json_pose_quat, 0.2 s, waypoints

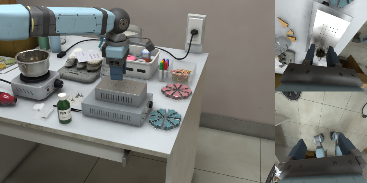R 589 41 231, 0 0 -100, 0 -100 0, 94. L 386 921 139, 0 0 -100, -27 -96 0, 36. Camera 373 -44 628, 7 86 -50, 100 -7 0
{"right": {"position": [0.589, 0.041, 0.231], "rotation": [0.000, 1.000, 0.000, 0.000], "gripper": 0.094}, "left": {"position": [0.386, 0.921, 0.139], "rotation": [0.001, 0.990, -0.138, 0.000], "gripper": 0.036}}

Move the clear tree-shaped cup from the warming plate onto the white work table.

{"left": {"position": [0.391, 0.909, 0.139], "gripper": 0.034}}
